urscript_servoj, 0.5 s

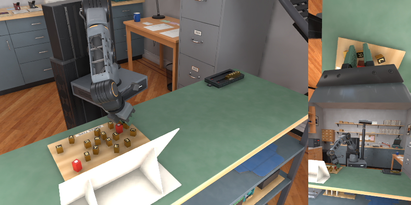R joints 41 35 99 22 71 34, 414 -218 904, -3 50 -86, 100 6 0, 20. Torso joints 469. Base. Camera 975 -764 1442, -53 67 -51, 79 61 -2
servoj([0.7145, 0.6030, 1.7216, 0.3901, 1.2318, 0.5869])
rq_move(201)
set_torso([0.469])
set_base([0.000, 0.000, 0.0000])

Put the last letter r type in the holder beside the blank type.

servoj([0.7116, 0.5628, 1.7184, 0.3856, 1.2705, 0.6060])
rq_move(255)
set_base([0.000, 0.000, -0.0003])
